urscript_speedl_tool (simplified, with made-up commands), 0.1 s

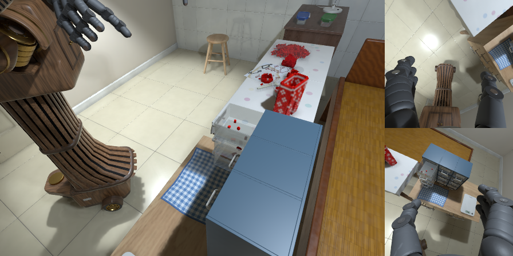R -180 130 433, 63 71 -32, -15 -29 -94, 115, tips 0 -68 146, 23 65 147, 0 65 147, -23 65 147. L -57 181 984, 0 100 0, 23 0 -97, 126, tips 0 76 145, 23 -74 147, 0 -74 147, -23 -74 147. Camera 689, -5 69 72, 100 7 0

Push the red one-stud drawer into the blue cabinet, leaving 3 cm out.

right: speedl(in_tool([-0.023, -0.091, 0.188, 0.35, -0.39, 0.39]), a=5)
right: rq_move(55)
right: set_thumb([0.000, 0.018, 0.002])
right: set_index([0.000, -0.043, 0.001])
right: set_middle([0.000, -0.043, 0.001])
right: set_ring([0.000, -0.043, 0.001])
left: speedl(in_tool([0.000, 0.000, 0.000, 0.00, 0.00, 0.00]), a=5)
left: rq_move(0)
left: set_thumb([0.000, 0.000, 0.000])
left: set_index([0.000, 0.000, 0.000])
left: set_middle([0.000, 0.000, 0.000])
left: set_ring([0.000, 0.000, 0.000])
